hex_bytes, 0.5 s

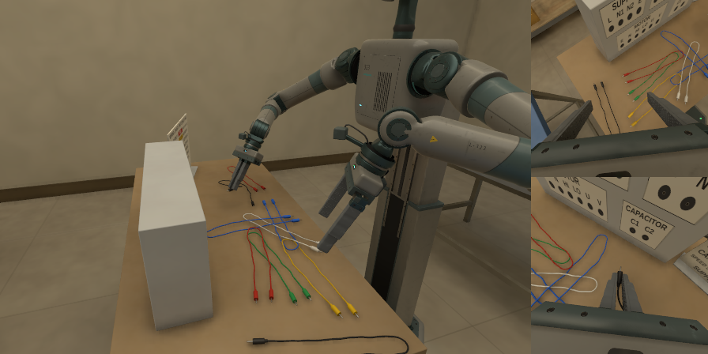R -126 537 1146, -41 82 -40, -70 0 71, 11. L 136 369 581, -43 90 8, 18 0 98, 128. Base. Camera 646, 0 40 92, 100 -1 0

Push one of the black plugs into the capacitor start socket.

92583D8BC5A3800B66FF4800800800800800800000800800800
